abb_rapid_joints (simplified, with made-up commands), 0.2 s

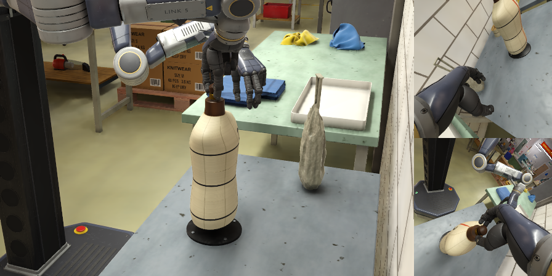R joints 30 86 -81 53 118 -99 -95, 529 -160 339, 0 0 -100, -53 85 0, 30, tips 15 25 124, 24 69 125, 6 70 125, -10 40 66, -21 38 59. L joints -35 34 62 95 10 -97 -69, 511 160 210, 6 -6 -100, -70 71 -9, 66, tips 15 -6 124, 24 -87 126, 6 -87 125, -10 -40 66, -21 -39 60. Torso joints 522. Base. Camera 844 -1123 659, -30 87 -39, 95 33 0
T_ROB_R: MoveAbsJ [30.4,85.8,-81.3,52.9,118.4,-99.3,-95.5], v10, fine, tool0;
T_ROB_R: g_MoveTo 29.6;
T_ROB_R: Set_thumb [15.2,24.6,124.1];
T_ROB_R: Set_index [23.6,68.9,125.2];
T_ROB_R: Set_middle [5.8,69.6,125.0];
T_ROB_R: Set_ring [-9.8,40.0,66.0];
T_ROB_R: Set_little [-21.2,38.5,59.3];
T_ROB_L: MoveAbsJ [-35.4,34.0,61.8,94.8,9.9,-96.9,-69.3], v10, fine, tool0;
T_ROB_L: g_MoveTo 66.2;
T_ROB_L: Set_thumb [15.0,-6.2,124.3];
T_ROB_L: Set_index [24.0,-87.3,125.6];
T_ROB_L: Set_middle [6.4,-87.4,125.2];
T_ROB_L: Set_ring [-9.6,-40.1,65.8];
T_ROB_L: Set_little [-21.0,-39.5,59.5];
Set_torso [522.2];
Set_base [0.0,0.0,0.0];

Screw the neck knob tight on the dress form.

T_ROB_R: MoveAbsJ [21.5,87.1,-82.9,42.4,115.2,-111.3,-116.3], v300, fine, tool0;
T_ROB_R: g_MoveTo 29.4;
T_ROB_R: Set_thumb [15.4,24.4,124.1];
T_ROB_R: Set_index [23.6,69.3,125.1];
T_ROB_R: Set_middle [5.8,70.2,124.9];
T_ROB_R: Set_ring [-9.9,39.9,66.0];
T_ROB_R: Set_little [-21.0,38.5,59.3];
T_ROB_L: MoveAbsJ [-35.7,33.4,62.1,94.5,10.3,-96.2,-69.5], v20, fine, tool0;
T_ROB_L: g_MoveTo 66.4;
T_ROB_L: Set_thumb [15.0,-6.1,124.3];
T_ROB_L: Set_index [24.1,-87.7,125.7];
T_ROB_L: Set_middle [6.3,-87.9,125.2];
T_ROB_L: Set_ring [-9.6,-40.0,65.8];
T_ROB_L: Set_little [-20.8,-39.5,59.5];
Set_torso [526.7];
